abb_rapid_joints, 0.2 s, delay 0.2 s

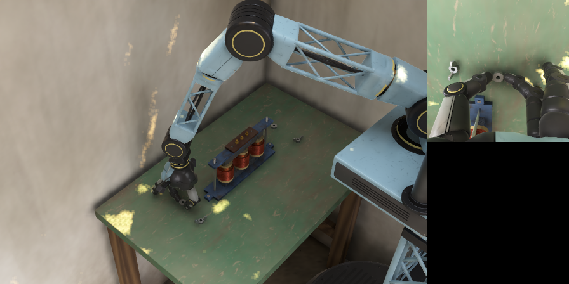R joints -38 64 -2 95 5 21 29, 601 400 823, 0 0 -100, 100 7 0, 22, tips 0 -23 175, 30 99 175, 0 22 178, -30 97 175. Torso joints 699. Camera -344 1143 2269, 52 -49 -70, -69 -72 -1
MoveAbsJ [-37.7,64.5,-1.8,94.6,4.6,21.2,28.8], vmax, fine, tool0;
g_MoveTo 21.8;
Set_thumb [0.0,-23.0,175.2];
Set_index [30.3,99.1,174.9];
Set_middle [0.0,22.1,177.6];
Set_ring [-30.3,96.8,175.5];
Set_torso [698.9];

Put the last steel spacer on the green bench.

MoveAbsJ [-37.8,62.8,-1.8,95.5,4.6,22.0,28.9], vmax, fine, tool0;
g_MoveTo 33.5;
Set_thumb [0.0,-30.5,175.3];
Set_index [30.3,107.6,170.1];
Set_middle [0.0,29.7,177.8];
Set_ring [-30.3,105.5,170.6];
